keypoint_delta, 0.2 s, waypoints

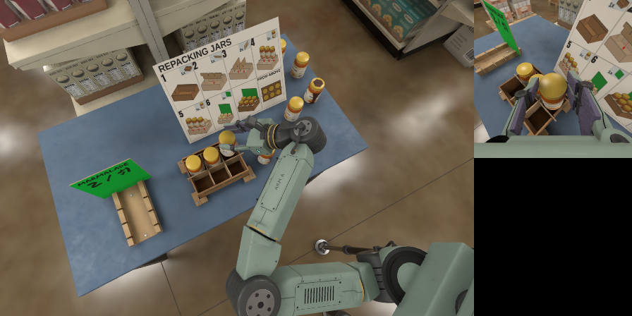R -24 647 291, -77 59 25, 31 0 95, 50. Base. Camera 823, 0 94 33, 100 0 0

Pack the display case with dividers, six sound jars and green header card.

R500525500503500510497500490 B500499500
